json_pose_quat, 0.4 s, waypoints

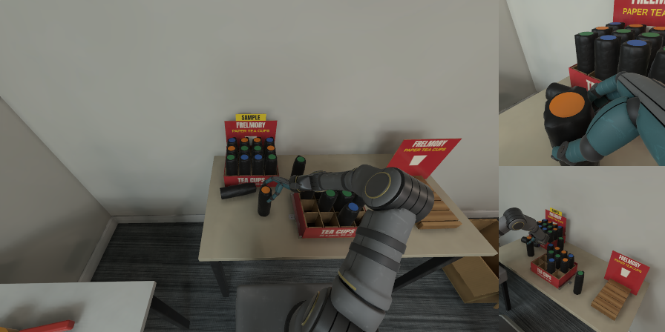R 502 83 893, -30 68 -67, 92 40 0, 44, tips 13 5 105, 18 61 106, 3 64 105. Base. Camera 21 157 1541, 70 -1 -71, -2 -100 0
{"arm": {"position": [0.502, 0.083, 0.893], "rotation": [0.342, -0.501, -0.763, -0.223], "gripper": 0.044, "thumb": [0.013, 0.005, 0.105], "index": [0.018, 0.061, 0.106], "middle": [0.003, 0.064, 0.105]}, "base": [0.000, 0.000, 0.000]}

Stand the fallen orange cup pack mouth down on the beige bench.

{"arm": {"position": [0.500, 0.084, 0.891], "rotation": [0.342, -0.502, -0.763, -0.220], "gripper": 0.053, "thumb": [0.013, 0.000, 0.105], "index": [0.018, 0.068, 0.106], "middle": [0.003, 0.072, 0.105]}}
